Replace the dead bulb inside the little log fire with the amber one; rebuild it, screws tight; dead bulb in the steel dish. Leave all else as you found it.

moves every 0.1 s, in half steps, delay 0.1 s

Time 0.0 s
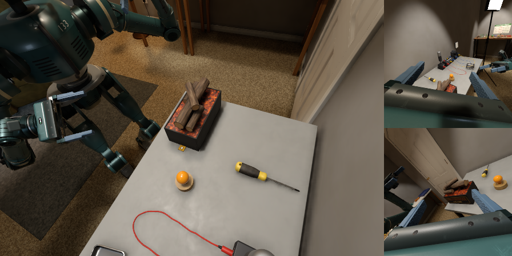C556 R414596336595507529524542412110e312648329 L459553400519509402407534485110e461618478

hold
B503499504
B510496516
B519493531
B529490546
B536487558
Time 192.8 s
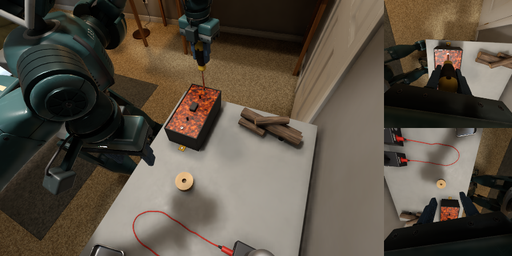C556 R463582290501600506401500513055e404559253 L497596384500600500571500429032e464532451

L499502502499588502500
L499502502500558500500
hold
hold
hold
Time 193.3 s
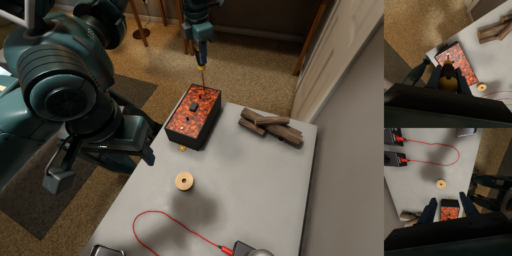C556 R463582290501600506401500513055e404559253 L497596385501600500535500406032e467535453

L500502500499526502500
L500502500499552502500
L499502502500564500500e507510504
L499502502500564500500
L499502502500566500500
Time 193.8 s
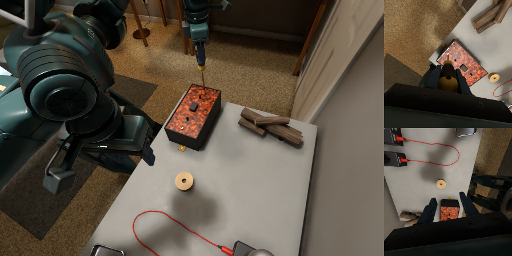C556 R463582290501600506401500513055e404559253 L497596385501600500495500400032e468537454

L500502500499564502500
L502502501499564502500
L500502500499564502500
L500502500499566502500
L500502500500564500500e505510503
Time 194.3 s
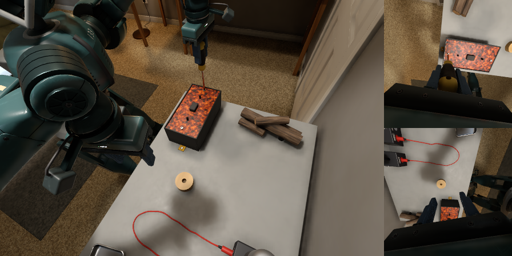C556 R463583290501600506401500513055e404559253 L497596385500600500436500423032e470542455

L500502500499566502500
L500502500499564502500
L500502500499550502500
L500500500500478500500
hold
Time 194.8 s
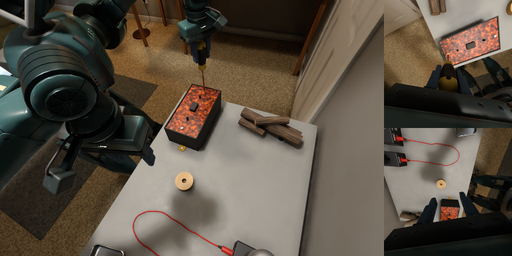C556 R463583290501600506401500513055e404559253 L498596386500600500418500443032e471543456

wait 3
L500494500
L502486501
L502474501
L499462497500492500500
L491452482501462498500
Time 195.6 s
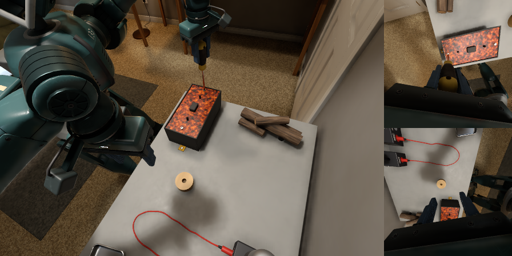C556 R463582290500600506401500513055e404559253 L498592385500600500424500435032e471542455

L483472464503428499500e485462463
L475480444500410500500e484458449
L466484431500408500500e485462438
L460490416500406500500e482464425
L459494409500406500500
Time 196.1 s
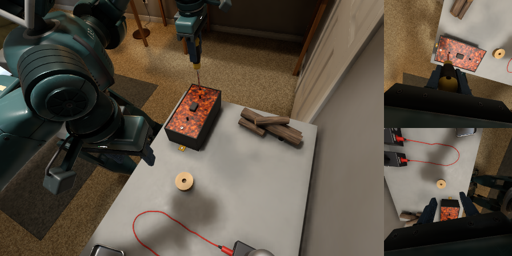C556 R463582290501600506401500513055e404559253 L492586373500600500481500402032e467532441

L458498406501406498500
L459502409501406498500
L461508414500404500500
L465512423498406499500
L473520439498408499500
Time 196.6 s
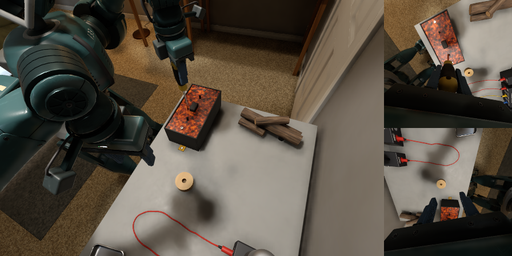C556 R463583290500600506401500513055e404559253 L481587349500600501562501421032e459527419

L481524454500412500500
L491516475500442500500
hold
hold
hold
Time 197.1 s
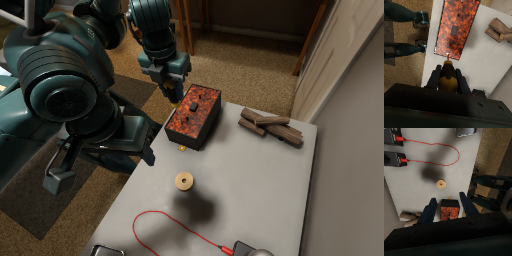C556 R463582290501600506401500513055e404559253 L477591341500600500592500461032e456526412

L500500500500500500500
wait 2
L496508498
L494514495
L496514495
hold
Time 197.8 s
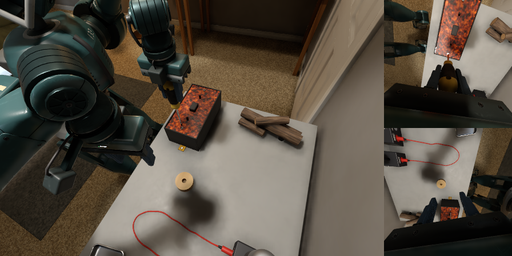C556 R463583290501600506401500513055e404559253 L477593340500600500592500461032e456526411

L500508500
L499510502
L499508502
L500502500
hold
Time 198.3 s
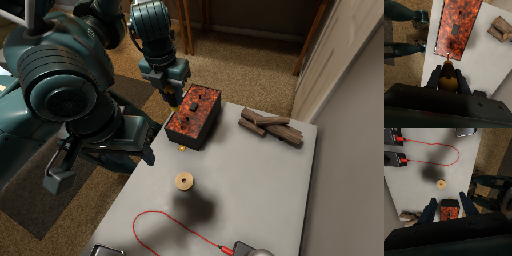C556 R463582290501600506401500513055e404559253 L477595340500600500592500461032e457527411

hold
hold
L500502500500548500500
L499504502500596500500e522516509
L499504502499616502500
L499504502499620502500
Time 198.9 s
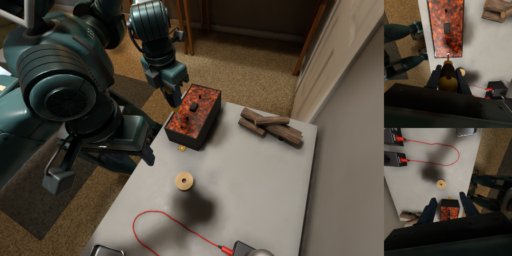C556 R463582290501600506401500513055e404559253 L476595340500600500550500413032e460529413

L499504502500620500500
L499504502499620502500
L499504502499620502500
L501504503499618502500
L501504503499620502500e519526507
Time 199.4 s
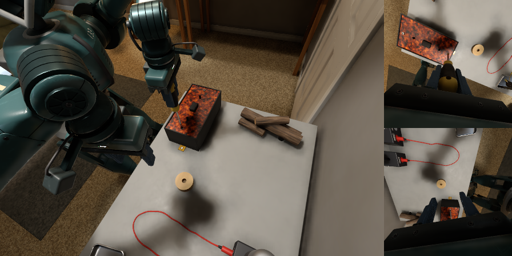C556 R463583290501600506401500513055e404559253 L476595341500600500457500410032e467537415

L501504503499620502500
L500504500499618502500
L502504501499620502500
L502504501499620502500
L500504500499620502500
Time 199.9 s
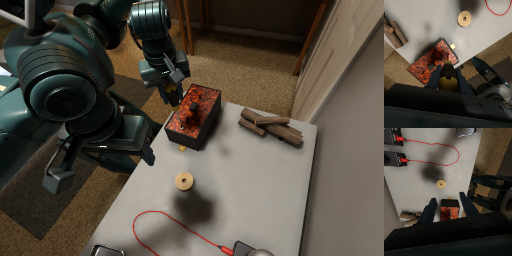C556 R463582290501600506401500513055e404559253 L477595341501600500400501496032e472544416

L501504498499620502500e513522497
L501504498501618503500
L501504498501620503500
L501504498499620502500
L499504497499620502500
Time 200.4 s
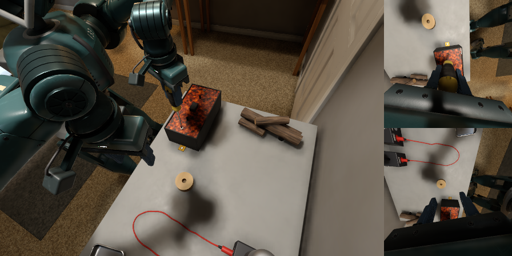C556 R463582290501600506401500513055e404559253 L478595341500600500459500591032e475550415

L499504497499620502500
L499504497501620503500
L499504497501620503500
L496504498499620502500e505514496
L496504498499612502500
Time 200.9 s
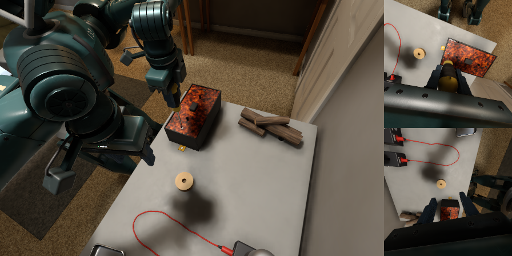C556 R463582290501600506401500513055e404559253 L477595340500600500552500585032e476555414

L498504499502572501500
L498504499502528501500
hold
hold
L500496500
L500488500499490502500
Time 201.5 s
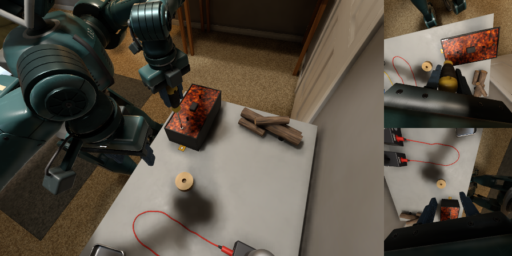C556 R463583290501600506401500513055e404559253 L477595340500600500577500564032e476556414

L500488500500450500500
L501494503500406500500
L501500503500382500500
L503500504500378500500
L499498502500378500500e492476507
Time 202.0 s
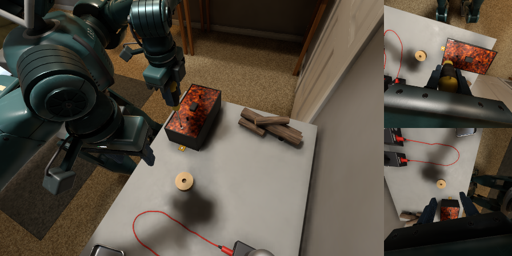C556 R463582290501600506401500513055e404559253 L478594341500600500508500600032e476553415

L499500502500376500500
L499500502501378498500
L498500504500376500500
L497498501500376500500
L497498501500376500500e487472503
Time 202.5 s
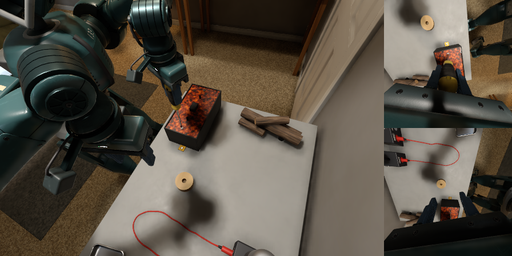C556 R463582290501600506401500513055e404559253 L477594341500600500414500551032e473547416

L497500501501376498500
L497500501501376498500
L498500499500376500500
L498498499500376500500e480470499
L498498499500376500500
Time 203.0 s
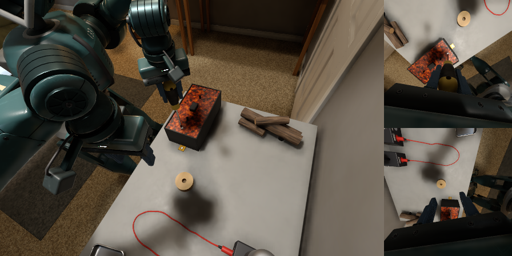C556 R463583290501600506401500513055e404559253 L477594341500600500411500454032e469540416

L496500498501378498500
L499500497501378498500
L501500498500378500500
L501498498500378500500e473470491
L501500498500376500500
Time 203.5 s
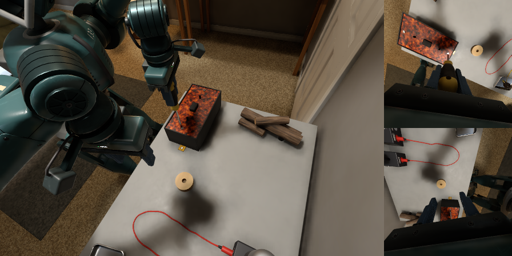C556 R463583290501600506401500513055e404559253 L476594341500600500502500400032e463532414

L502498496501378498500
L501500498501386498500
L501506498500426500500
L500512500500480500500
L500510500500544500500
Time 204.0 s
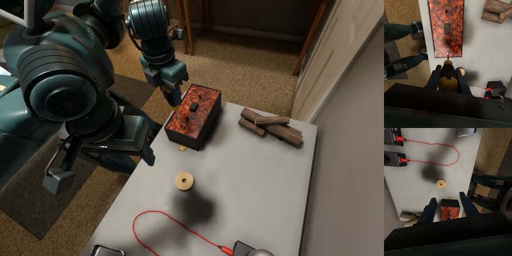C556 R463582290501600506401500513055e404559253 L476594340500600500578500438032e458528412

L499504502500594500500
L498502504499620502500
L498502504499624502500e528526512
L499502502499624502500
L499502502499622502500
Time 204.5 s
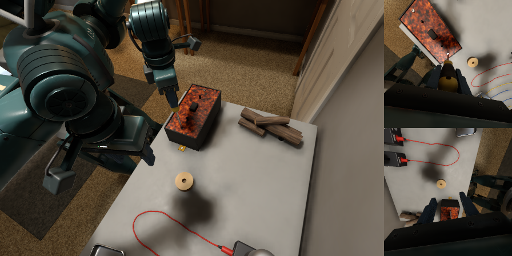C556 R463582290501600506401500513055e404559253 L476595341500600500501500400032e465534415

L501502503499624502500
L501502503499624502500
L502502501499622502500
L502504501499624502500e516526504
L502504501499624502500
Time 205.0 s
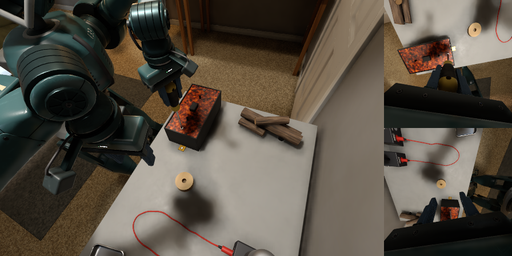C556 R463583290501600506401500513055e404559253 L477595341501600500406501467032e471542416

L502502501499622502500
L503504499501624503500
L503504499501622503500
L501504498499622502500
L501504498499624502500
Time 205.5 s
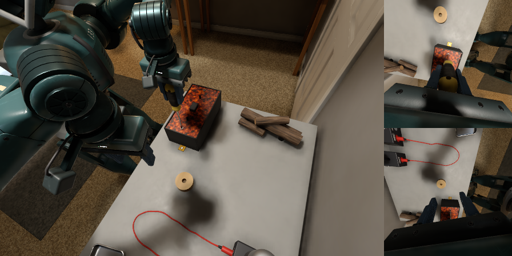C556 R463582290501600506401500513055e404559253 L477595341501600500428501569032e474549416

L499504497501624503500e506518497
L499504497502622501500
L499504497500622500500
L499504497501624503500
L499504497501624503500
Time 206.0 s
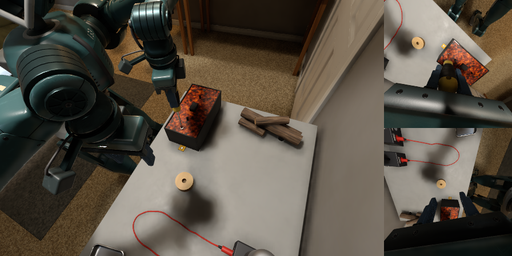C556 R463582290501600506401500513055e404559253 L478595341501600500520500598032e476554415

L497504496502616501500
L496504498500574500500
L498502499499528502500
hold
hold
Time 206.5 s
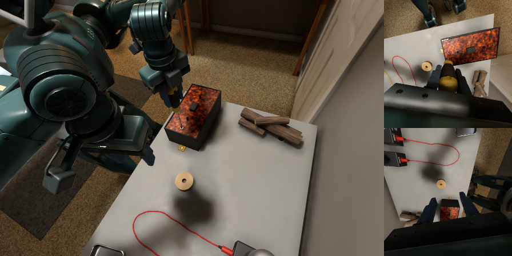C556 R463582290501600506401500513055e404559253 L477595340500600500577500564032e477557414

L498496499
L498488499500492500500
L500488500500450500500
L502494501500404500500
L503500504500380500500e494478508
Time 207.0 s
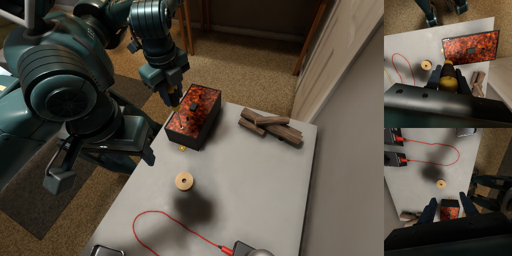C556 R463582290501600506401500513055e404559253 L477594340500600500559500581032e476555414

L502500505500378500500
L500498504500378500500
L499498502500378500500
L499500502500376500500
L496500503500376500500e490474506
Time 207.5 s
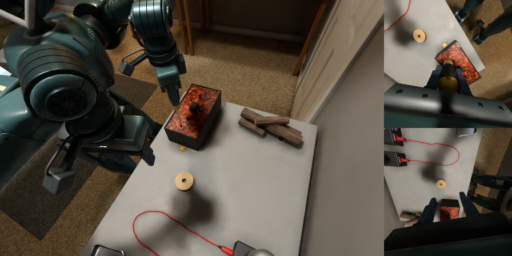C556 R463582290501600506401500513055e404559253 L477594341500600500454500589032e474550415

L499500502501376498500
L497498501501376498500
L497500501500376500500
L497500501500378500500
L497500501500378500500e482468500
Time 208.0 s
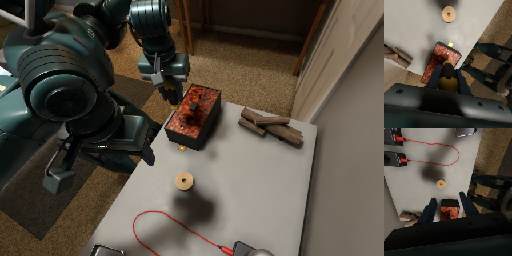C556 R463582290501600506401500513055e404559253 L477594341500600500400500497032e471543416

L496498498501378498500
L496498498501378498500
L499500497500378500500
L499500497500376500500
L499498497500376500500
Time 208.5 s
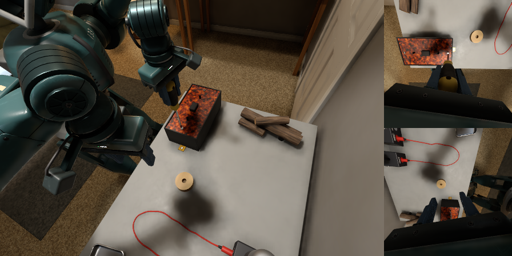C556 R463583290501600506401500513055e404559253 L476594341500600500458500409032e466535415

L499498497501376498500
L501500498501376498500e468468488
L503500499500378500500
L504500497500386500500
L501506498500426500500
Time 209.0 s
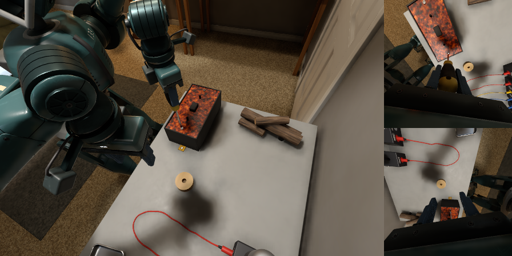C556 R463583290500600506401500513055e404559253 L476594340500600500563500423032e459528412

L500512500500480500500
L499510502500546500500
L499504502500594500500
L499502502500618500500
L499502502499622502500
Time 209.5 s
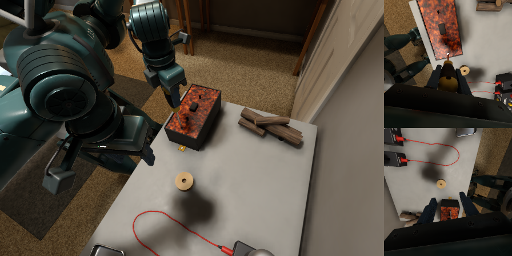C556 R463582290501600506401500513055e404559253 L476595340500600500544500410032e462532414

L499502502499624502500
L500502504499624502500e524526510
L501502503499624502500
L501502503499626502500
L501502503499624502500
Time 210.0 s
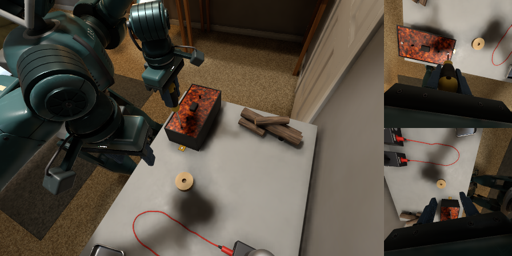C556 R463582290501600506401500513055e404559253 L476595341501600500438500421032e469539416

L502502501499624502500
L502502501501624503500
L503502499501622503500e513524500
L503502499499624502500
L501502498499624502500
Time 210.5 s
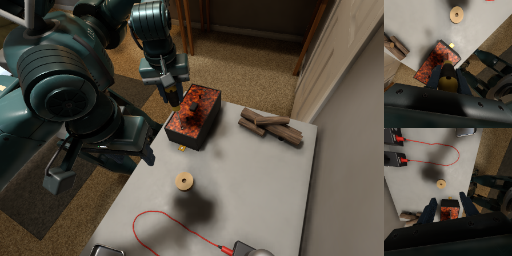C556 R463582290501600506401500513055e404559253 L477595341500600500402500521032e473546416

L501502498499624502500
L501502498501624503500
L501502498499624502500
L499502497499624502500
L499502497501624503500e504516493
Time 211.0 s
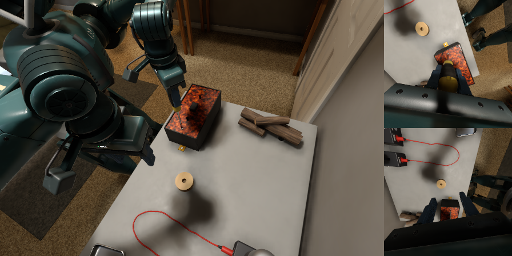C556 R463583290501600506401500513055e404559253 L478595341500600500476500597032e476553415

L497502496502624501500
L497502496500624500500
L497502496499616502500
L499502497501574503500
hold
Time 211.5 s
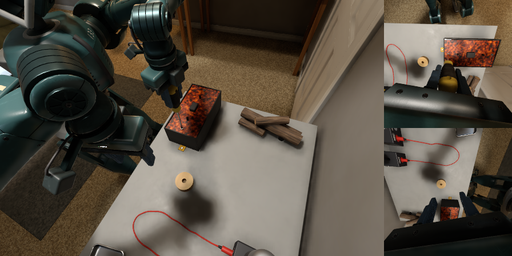C556 R463582290501600506401500513055e404559253 L477595340500600500576500566032e477556413

hold
L499502502499500502500
hold
hold
L498494499
